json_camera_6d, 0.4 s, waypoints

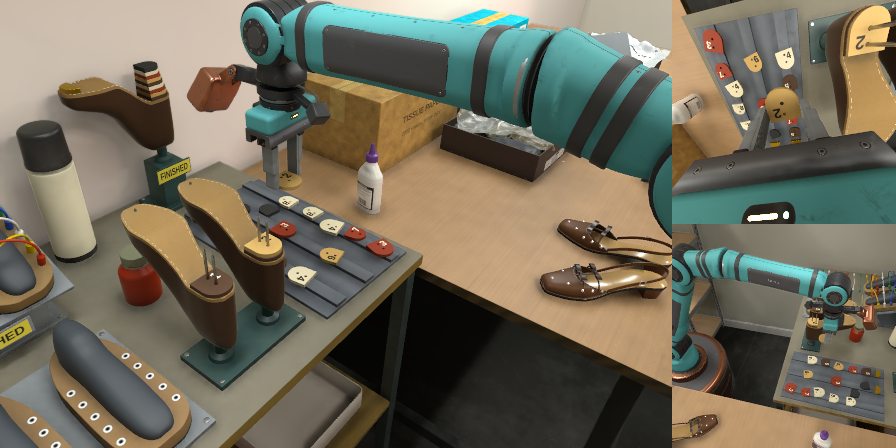R -84 -80 850, -3 82 58, -57 46 -68, 43. Base. Camera 622, 3 -82 -57
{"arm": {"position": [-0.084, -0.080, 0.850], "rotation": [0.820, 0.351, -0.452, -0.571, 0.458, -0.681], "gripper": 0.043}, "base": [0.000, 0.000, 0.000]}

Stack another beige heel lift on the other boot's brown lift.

{"arm": {"position": [-0.140, -0.049, 0.695], "rotation": [0.798, 0.366, -0.479, -0.602, 0.439, -0.667], "gripper": 0.034}, "base": [0.000, 0.000, 0.000]}
